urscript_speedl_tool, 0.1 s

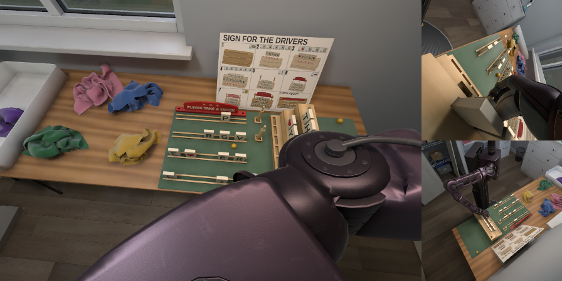R 300 542 206, 14 92 36, -99 10 11, 8, tips 12 31 104, 18 52 103, 3 52 103, -8 34 55, -18 33 50. Base. Head -32 64. Camera 655, 0 90 44, 100 0 0

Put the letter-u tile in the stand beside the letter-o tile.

speedl(in_tool([-0.012, -0.004, -0.026, 0.00, 0.00, 0.00]), a=5)
rq_move(229)
set_thumb([0.000, -0.030, 0.000])
set_index([0.000, 0.021, 0.000])
set_middle([0.000, 0.021, 0.000])
set_ring([0.000, 0.000, 0.000])
set_little([0.000, 0.000, 0.000])
set_base([0.000, 0.000, 0.00])
set_head([0.00, 0.00])
